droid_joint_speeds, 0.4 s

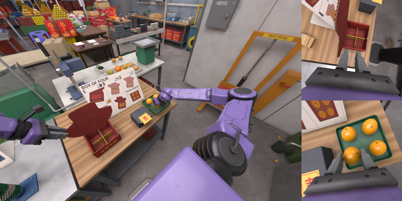R joints 103 87 58 115 46 56 28, 510 -414 886, 50 -3 -86, -5 -100 1, 55. L joints 107 51 74 97 99 77 -66, 537 140 1033, 4 -48 -88, -99 -11 1, 24. Torso joints 762. Base. Head -38 46. Camera 113 -51 1479, 54 -43 -72, -62 -79 0

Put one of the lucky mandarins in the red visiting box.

[0.21, -0.22, 0.11, 0.40, -0.25, 0.52, 0.13, 0.45, 0.00, 0.00, 0.00, 0.00, 0.00, 0.00, 0.01, 0.74, 0.000, 0.000, 0.000, 0.000, 0.00, 0.00]
